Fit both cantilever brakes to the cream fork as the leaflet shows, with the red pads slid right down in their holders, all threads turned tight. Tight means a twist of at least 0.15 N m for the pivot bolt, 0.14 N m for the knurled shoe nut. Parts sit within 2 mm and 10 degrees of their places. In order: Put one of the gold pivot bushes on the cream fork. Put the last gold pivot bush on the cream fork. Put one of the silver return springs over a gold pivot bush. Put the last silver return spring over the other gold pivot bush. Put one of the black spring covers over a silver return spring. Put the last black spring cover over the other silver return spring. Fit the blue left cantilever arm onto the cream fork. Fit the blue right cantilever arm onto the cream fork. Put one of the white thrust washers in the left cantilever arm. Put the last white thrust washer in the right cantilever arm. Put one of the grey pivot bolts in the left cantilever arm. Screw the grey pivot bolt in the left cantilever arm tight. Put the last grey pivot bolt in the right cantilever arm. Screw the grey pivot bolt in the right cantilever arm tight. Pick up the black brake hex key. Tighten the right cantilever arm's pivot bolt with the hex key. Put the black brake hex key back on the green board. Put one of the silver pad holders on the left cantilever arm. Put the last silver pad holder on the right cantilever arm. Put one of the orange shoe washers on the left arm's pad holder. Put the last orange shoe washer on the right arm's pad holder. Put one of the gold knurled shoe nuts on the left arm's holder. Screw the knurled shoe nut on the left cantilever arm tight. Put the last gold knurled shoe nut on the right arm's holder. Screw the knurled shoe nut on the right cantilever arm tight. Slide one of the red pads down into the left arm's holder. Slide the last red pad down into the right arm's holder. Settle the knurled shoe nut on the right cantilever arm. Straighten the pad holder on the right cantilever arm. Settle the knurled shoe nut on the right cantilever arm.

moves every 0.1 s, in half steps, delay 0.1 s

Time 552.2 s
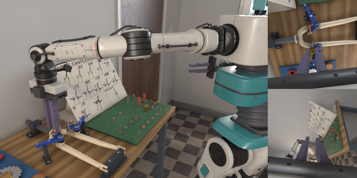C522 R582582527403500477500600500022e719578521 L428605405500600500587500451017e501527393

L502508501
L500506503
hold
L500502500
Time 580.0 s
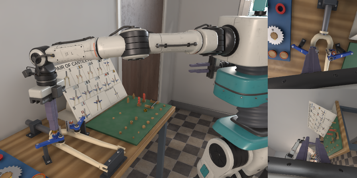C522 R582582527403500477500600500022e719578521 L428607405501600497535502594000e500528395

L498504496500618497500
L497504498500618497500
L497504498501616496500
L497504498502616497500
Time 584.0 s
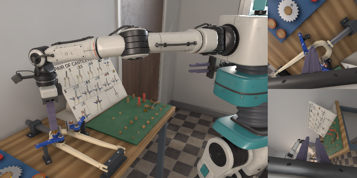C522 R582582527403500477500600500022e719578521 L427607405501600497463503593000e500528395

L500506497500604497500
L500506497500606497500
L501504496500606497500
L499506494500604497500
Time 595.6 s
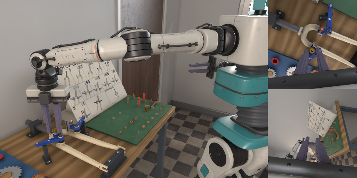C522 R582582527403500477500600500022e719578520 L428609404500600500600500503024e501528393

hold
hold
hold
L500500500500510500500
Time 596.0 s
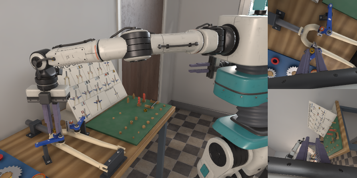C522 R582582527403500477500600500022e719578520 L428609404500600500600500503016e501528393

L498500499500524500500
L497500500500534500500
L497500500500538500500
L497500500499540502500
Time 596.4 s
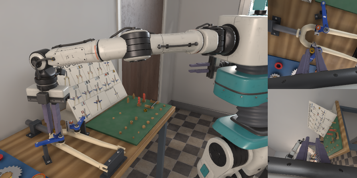C522 R582582527403500477500600500022e719578520 L428609404501600500599499484016e501528393

L497500500500540503500
L497500500502538501500
L497502500500538500500
L497502500500538500500e497506500
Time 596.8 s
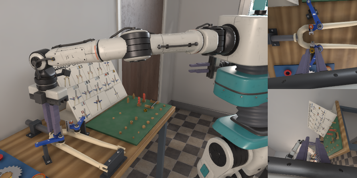C522 R582582527403500477500600500022e719578520 L428609404500600501590500456017e501528393

L497500500500538500500
L499500502500530500500
hold
hold
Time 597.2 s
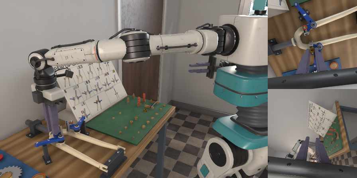C522 R582582527403500477500600500022e719578520 L427609404500600500577500436017e501529394

hold
L499500502500502500510
L499500502500502500507
hold
hold
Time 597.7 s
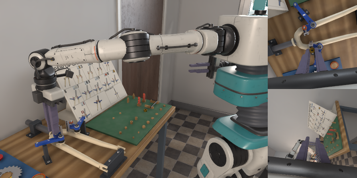C522 R582582527403500477500600500022e719578520 L427609404500600500577500436027e501529394

L500500500
hold
L501500498500484500500
L501500498500460500500
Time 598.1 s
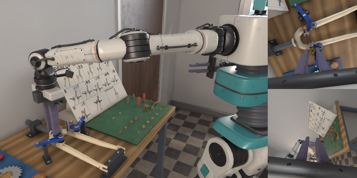C522 R582582527403500477500600500022e719578520 L427609404500600500578500437024e501529394

L503500500500444500500
L504500498500438500500
L504500498500436500500
L503500500500436500500
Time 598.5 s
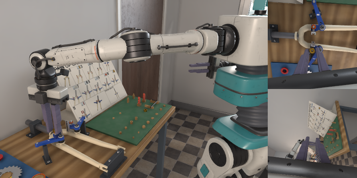C522 R582582527403500477500600500022e719578520 L428609404500600500598500481024e501528393

L503500500500452500500
L501500498500478500500
hold
hold
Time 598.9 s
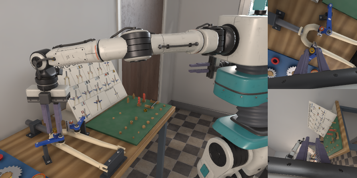C522 R582582527403500477500600500022e719578520 L428609404500600500600500503024e502528392

hold
L500500500500500500476
hold
hold
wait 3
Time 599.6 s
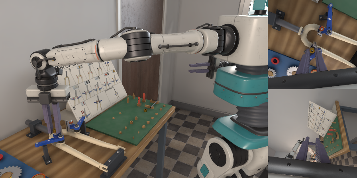C522 R582582527403500477500600500022e719578520 L428609404500600500600500503017e501528392

L500500500500510500500
L499500502500524500500
L497500500500534500500
L497502500500538500500
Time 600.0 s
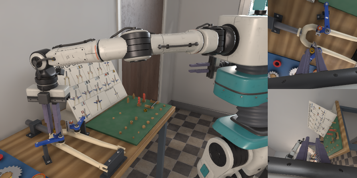C522 R582582527403500477500600500022e719578520 L428609404500600500600500491017e501528393

L497502500500540500500
L497500500499540502500
L497500500499538502500
L497500500500538500500
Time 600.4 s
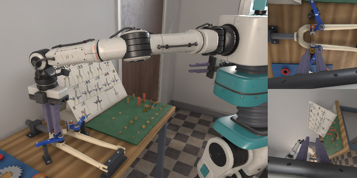C522 R582582527403500477500600500022e719578520 L428609404500600500593500462017e501528393

L497500500502538501500
L499502502502538501500
L499500502500530500500
hold
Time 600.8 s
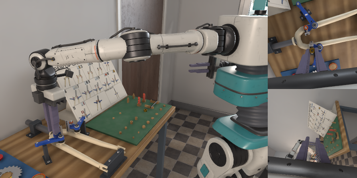C522 R582582527403500477500600500022e719578520 L428609404500600500579500438017e501528393

hold
hold
L498500499500498500500
L498500499500494500500
L498500499500490500500
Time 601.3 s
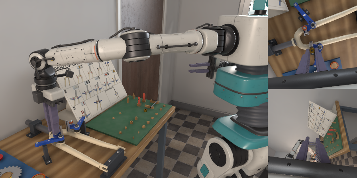C522 R582582527403500477500600500022e719578520 L428609404500600500577500437017e501528394

L498500496500490500500
L500500497500490500500
L500500497500490500500
hold
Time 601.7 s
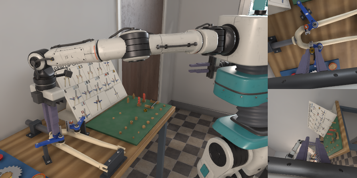C522 R582582527403500477500600500022e719578520 L427609404500600500582500443017e500528394

hold
hold
L500500500500500500510
L500500500500500500508
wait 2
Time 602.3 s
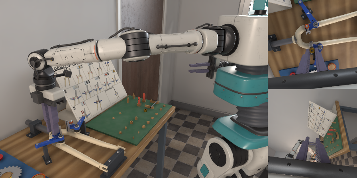C522 R582582527403500477500600500022e719578520 L427609404500600500583500445017e500528394

hold
hold
L500492500
L500476500e504504491
L514470511500494500500
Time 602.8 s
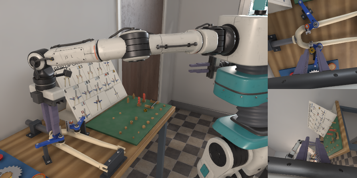C522 R582582527403500477500600500022e719578520 L427608404500600500583500445025e501529394

L536474532500484500500
L559484551500474500500
L579492571500462500500
L591500582500452500500
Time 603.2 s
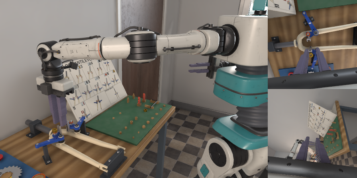C522 R582582527403500477500600500022e719578521 L437603412499600500591500458025e508526383

L596506586501446498500
L597508587502442497500e516500482
L597512587502438497500
L596514586501436498500
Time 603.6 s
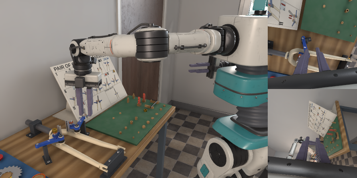C522 R582582527403500477500600500022e719578520 L458604431499600500600501499025e512525379

L596516586501432498500
L595520587502432497500e479504525
L595522587502432497500e473512530
L596522586501432498500
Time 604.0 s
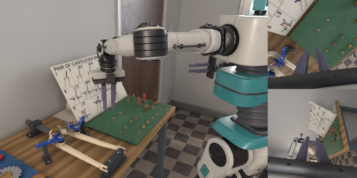C522 R582582527403500477500600500022e719578521 L476607448499600500591501542025e509525381

L594524584501432498500
L594530582500436497500
L593532583501440498500
L589536578501444498500
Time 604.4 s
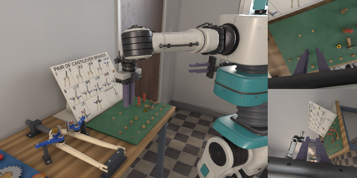C522 R582582527403500477500600500022e719578520 L500613469499600499555501584025e498528399

L579540571501450498500
L561542555503458500500
L536538532503468500500
L518526513501482498500
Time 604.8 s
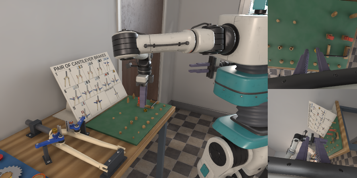C522 R582582527403500477500600500022e719578520 L514621482499600499526501597025e493532414

L504510505501492498500
hold
hold
L500500500
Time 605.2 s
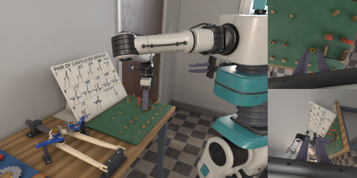C522 R582582527403500477500600500022e719578520 L517625483500600500517500599025e492533417

L500506500
L500514500
L500518500
L500514500
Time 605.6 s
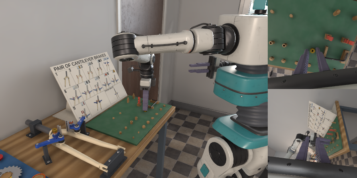C522 R582582527403500477500600500022e719578520 L516626484500600500517500599025e492533417

L501508498
L500504500
hold
hold
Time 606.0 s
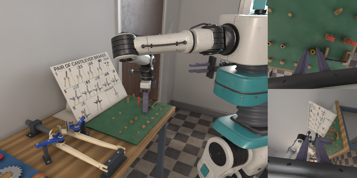C522 R582582527403500477500600500022e719578520 L517628483500600500517500599025e492534418

hold
L500500500500500500475
hold
hold
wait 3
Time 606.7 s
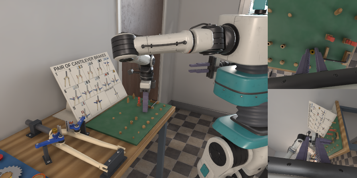C522 R582582527403500477500600500022e719578520 L516628483500600500517500599016e492534418

L497490498500498500500
L490472490500492500500
L467458473500484500500
L438452452500476500500
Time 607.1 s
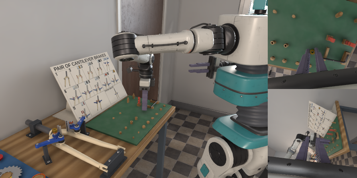C522 R582582527403500477500600500022e719578520 L515624482500600500513500599016e493533415

L417452437500468500500e529478410
L409458428500462500500e536484410
L406462426500458500500e540488422
L403466423499456502500e537490436
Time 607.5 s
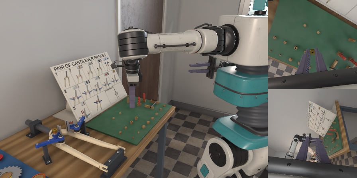C522 R582582527403500477500600500022e719578520 L496614468500600501487499599016e499528397

L403470423499454502500
L401472425497452500500
L401474425497452500500
L401476425499454502500e513502482
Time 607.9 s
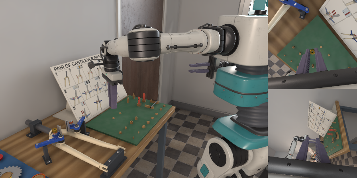C522 R582582527403500477500600500022e719578520 L474607451501600500452500588016e506526385

L400480424500456503500
L401484422499458502500
L404488424499460502500
L408494430499464502500
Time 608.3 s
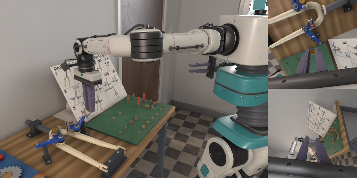C522 R582582527403500477500600500022e719578520 L450603431501600501423500564016e507526384

L426504443499472502500
L452514464498480503500
L475516484498488503500
L489508494
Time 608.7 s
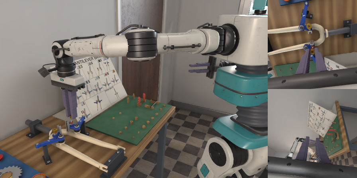C522 R582582527403500477500600500022e719578520 L439604422500600500414500551016e505526388

hold
hold
hold
L500502500
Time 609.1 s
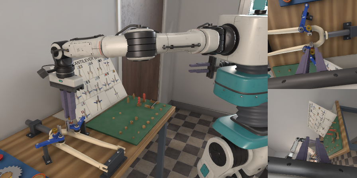C522 R582582527403500477500600500022e719578520 L438605422500600500413500550016e504526388

L500506500
L500508500
L500506500
L500504500
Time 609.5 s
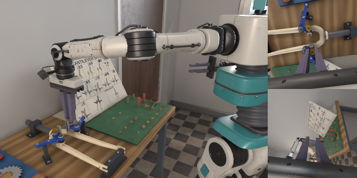C522 R582582527403500477500600500022e719578520 L438606422500600500413500550016e504526388

L502504501
L502504501
L500504500
hold
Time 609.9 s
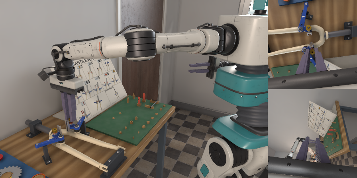C522 R582582527403500477500600500022e719578520 L438607422500600500414500550016e504526389

L500504500
L500504500
hold
hold
L500502500500500500510
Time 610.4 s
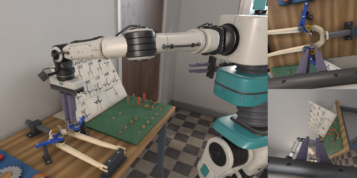C522 R582582527403500477500600500022e719578520 L438607422500600500414500550016e504526389

L500502500500500500507
hold
hold
hold
L500500500
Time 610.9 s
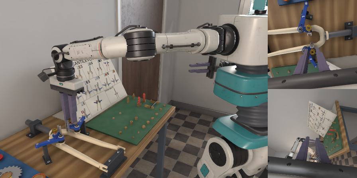C522 R582582527403500477500600500022e719578520 L438608422500600500414500550023e504527389

L500498500
L500492500
L500488500
L500488500e502506497
L499490502501500498500
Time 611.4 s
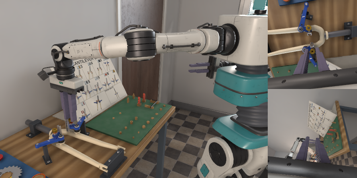C522 R582582527403500477500600500022e719578520 L438606422500600500414500550023e504526388

L499494504502500494500
L501500506500500493500
hold
hold
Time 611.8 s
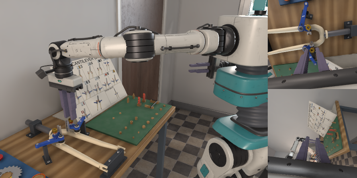C522 R582582527403500477500600500022e719578521 L438605423503600501414502550023e503528390

hold
hold
L500500500500500500477
hold
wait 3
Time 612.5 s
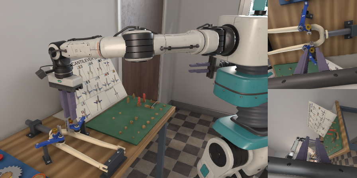C522 R582582527403500477500600500022e719578521 L438605423503600500414503550020e503528390

hold
hold
L500506500
L500512500500506500500
L500508500502544501500
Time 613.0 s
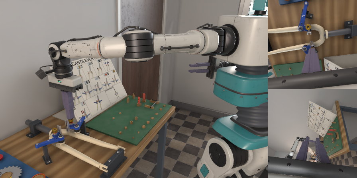C522 R582582527403500477500600500022e719578521 L438606423503600500414503550000e503528390

L500504500503584500500
L500506500503600500500
L500504500503604500500
L497504500504606501500
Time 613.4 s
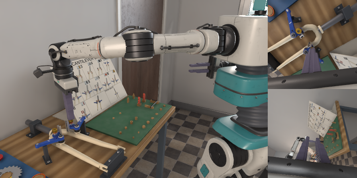C522 R582582527403500477500600500022e719578521 L438606423503600500450502586000e503527390

L497506500504606501500
L497504500504604501500e500508497
L498504503504604501500
L498504503504606501500
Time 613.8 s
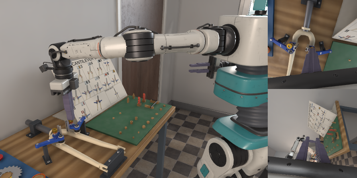C522 R582582527403500477500600500022e719578520 L438606422504600500526499596000e503528390

L498504503503606502500
L496506505504606501500
L498504506504606501500
L499504504504604501500
